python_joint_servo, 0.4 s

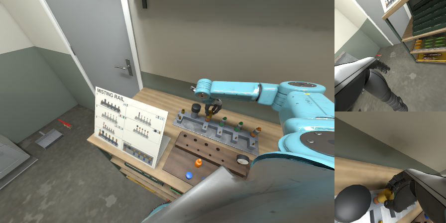R joints 62 71 -74 107 51 -106 136, 385 -486 965, 0 0 -100, -20 -98 0, 24, tips 7 28 123, 25 66 125, 6 67 125. L joints -58 35 11 112 22 -15 15, 150 399 754, 0 0 -100, -100 0 0, 96, tips 15 12 123, 21 -106 124, 4 -106 125. Torso joints 380. Base. Head -30 46. Camera 116 -41 1438, 61 -35 -71, -50 -87 0
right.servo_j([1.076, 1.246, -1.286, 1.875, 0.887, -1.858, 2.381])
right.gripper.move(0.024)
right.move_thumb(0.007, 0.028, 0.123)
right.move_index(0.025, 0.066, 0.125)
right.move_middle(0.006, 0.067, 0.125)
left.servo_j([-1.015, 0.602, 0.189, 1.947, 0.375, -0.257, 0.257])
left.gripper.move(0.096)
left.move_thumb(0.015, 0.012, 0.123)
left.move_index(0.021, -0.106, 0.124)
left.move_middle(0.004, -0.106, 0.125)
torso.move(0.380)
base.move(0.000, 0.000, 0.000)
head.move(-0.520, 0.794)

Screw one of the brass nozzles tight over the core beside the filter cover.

right.servo_j([1.077, 1.194, -1.256, 1.799, 0.947, -1.934, 2.494])
right.gripper.move(0.008)
right.move_thumb(0.023, 0.050, 0.117)
right.move_index(0.022, 0.055, 0.121)
right.move_middle(0.005, 0.054, 0.121)
left.servo_j([-1.014, 0.604, 0.188, 1.945, 0.377, -0.255, 0.258])
